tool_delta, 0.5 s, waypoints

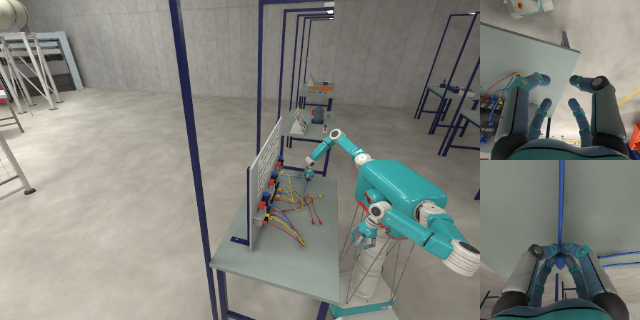R 575 1165 1734, 9 97 22, -34 -17 93, 13, tips 0 -9 124, 9 0 124, 0 18 123, -17 0 123. L 556 910 802, -20 98 2, 65 15 -75, 44, tips 0 28 123, 29 0 123, 0 -29 123, -29 0 123. Base. Camera 1230, -1 48 88, 100 2 0

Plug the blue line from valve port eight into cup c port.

R523496422486515418487t500521486i472500479m500473483r526500483 L500500500500500500501t500500500i500500500m500500500r500500500 B500500500
